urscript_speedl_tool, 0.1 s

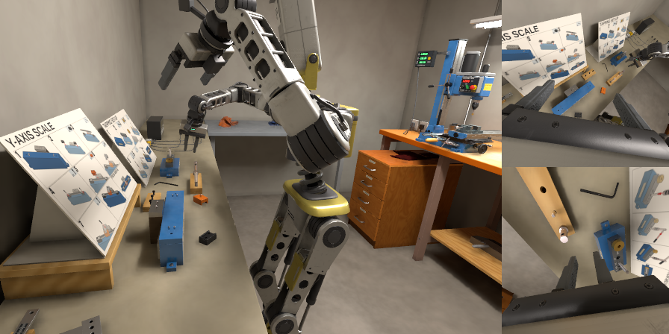R -253 340 1240, -20 96 20, -98 -19 -9, 30. L -148 29 690, -55 67 50, 62 -8 78, 110. Base. Camera 480, 2 32 95, 100 -5 0

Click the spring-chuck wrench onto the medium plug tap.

speedl(in_tool([0.084, -0.051, -0.001, 0.01, -0.18, -1.69]), a=5) # right
rq_move(186) # right
speedl(in_tool([0.000, 0.000, 0.000, 0.00, 0.00, 0.00]), a=5) # left
rq_move(0) # left
set_base([0.000, 0.000, 0.00])
